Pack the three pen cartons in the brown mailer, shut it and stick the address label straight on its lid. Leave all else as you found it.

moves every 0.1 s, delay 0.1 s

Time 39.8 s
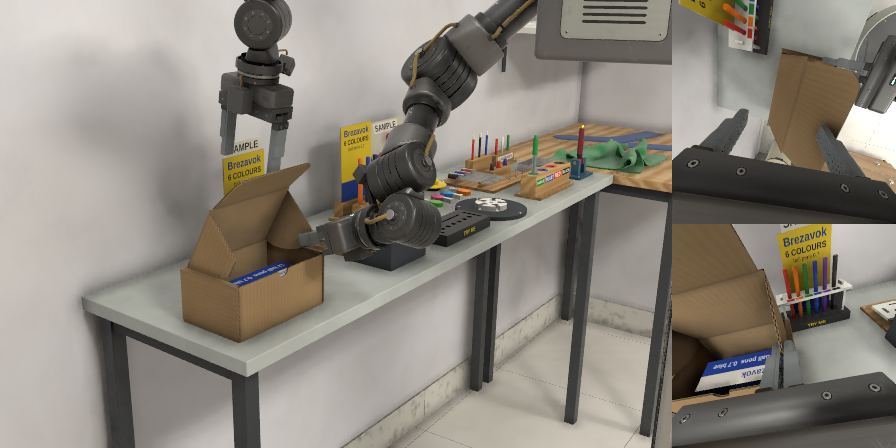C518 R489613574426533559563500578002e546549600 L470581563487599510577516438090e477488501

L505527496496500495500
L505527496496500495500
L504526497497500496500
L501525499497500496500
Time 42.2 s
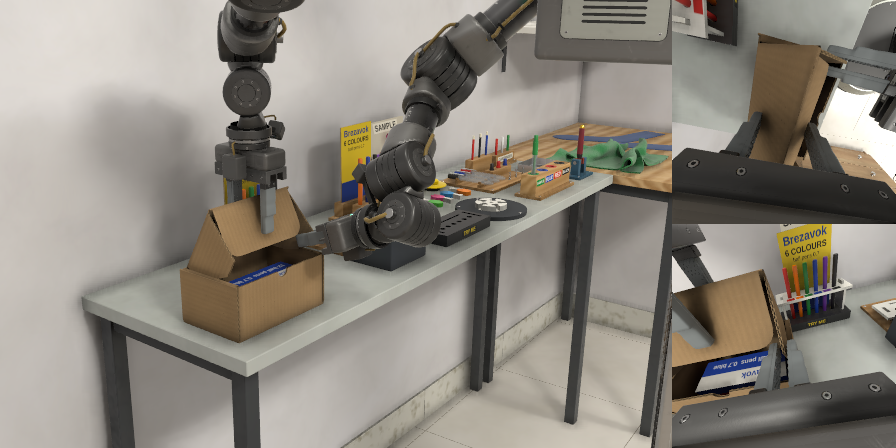C518 R489613574426533559563500578005e546549600 L470605563500600500578500438056e482504512

R500500500500500500500
hold
R501499499500499499500
R510495492502497497500
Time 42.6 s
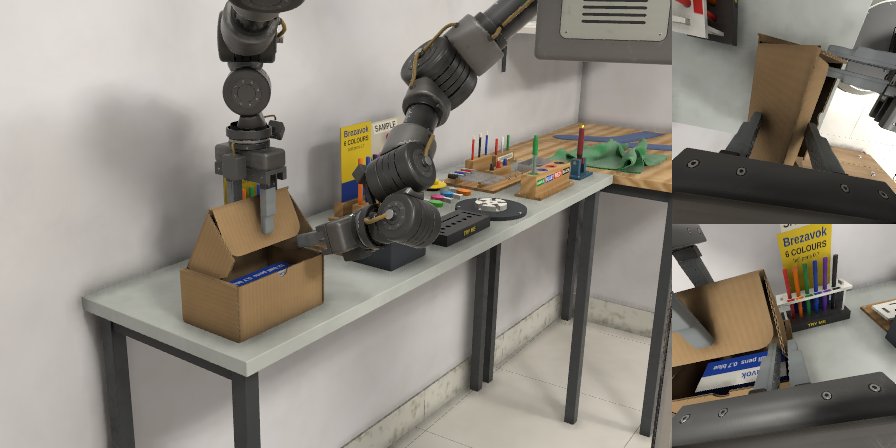C518 R489613574426533559562500578011e546549600 L470605563500600500578500438056e482504512

R519492485503494493500
R523495482505490488500
R519500486508487484500
R514505488510484481500
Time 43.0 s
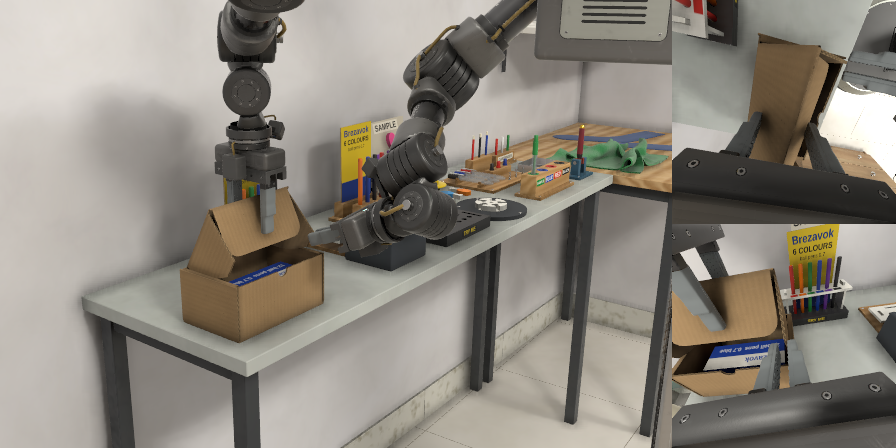C518 R496611568425539553553488584011e548552604 L470605563500600500578500438056e482504512

R510509491510483479500
R505514493509485481500
R501518496507488485500
R496520498505491489500 L501502500501500502500
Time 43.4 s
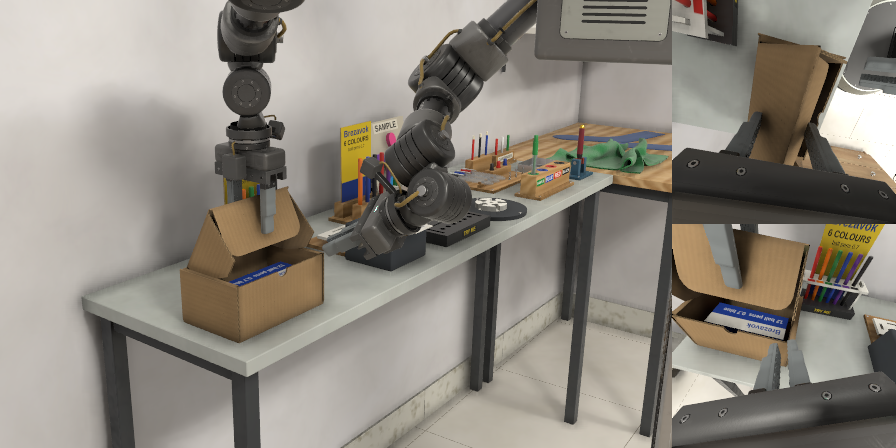C518 R500615565427553542527466590011e550553607 L470605563500600500578500438056e482504512

R494520500504493492500 L502503499502500504500
R494516501502496495500 L503504498504500505500
R496511501 L504506497506501507500e494501482
R497505501 L505508497508501510500
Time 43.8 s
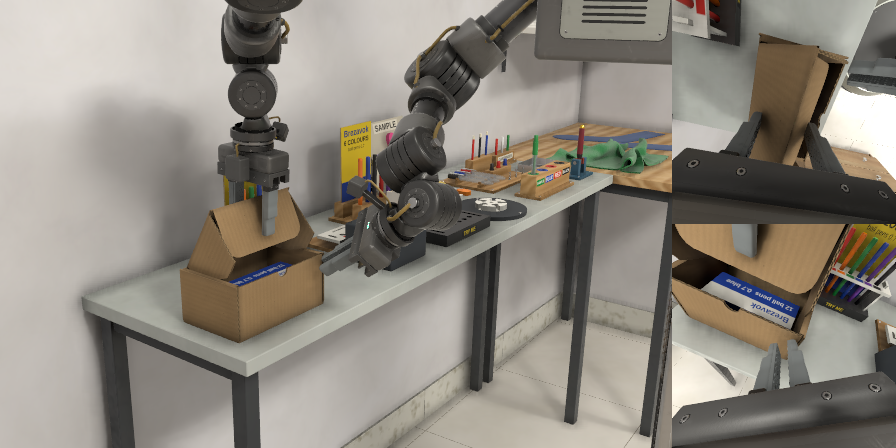C518 R498623565429559539516459590011e547551605 L470606563494600504578507438057e480505507

R499502500 L506510496509500512500
L506511496510500512500
L506511496509500511500
L505510496506500507500
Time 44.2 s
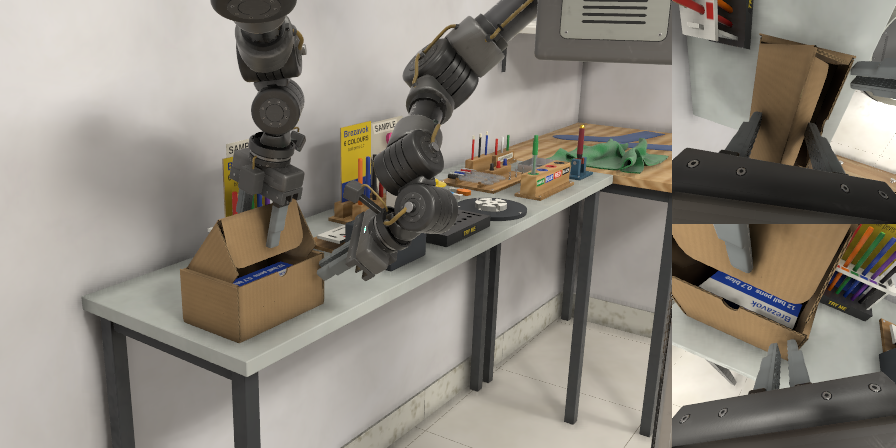C518 R497623565429559539516460590011e547550605 L472609561477596518575529440057e478508498

L505510496504500504504
L505509496
L506509495498500498515
L507508495494500492500
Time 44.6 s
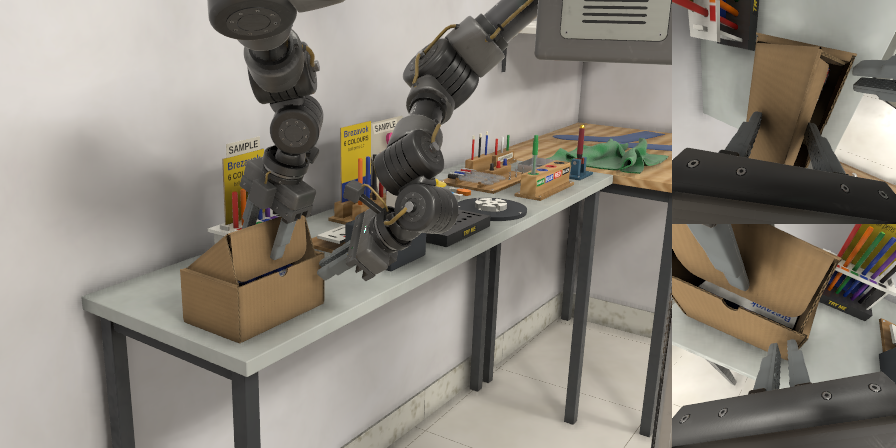C518 R497623565429559539516460590011e547550605 L474612560472593523573536442061e478511495

L508506495490500487509
L508505494488500485500
L508504494489500486500
L507506494490500487500
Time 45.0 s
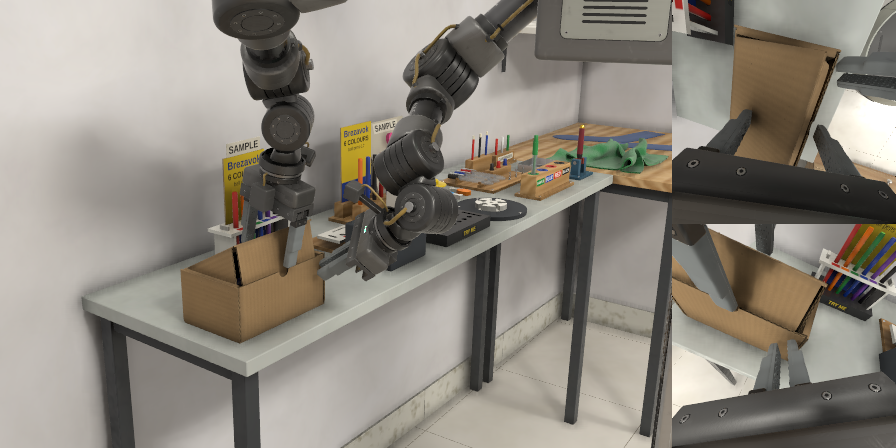C518 R497624565429559539516460590011e547550605 L477614558487599510577516438082e480511501

L506507495491500489500
L505509497494500493500
L503510498497501497503e505505509
L502510499e503503505
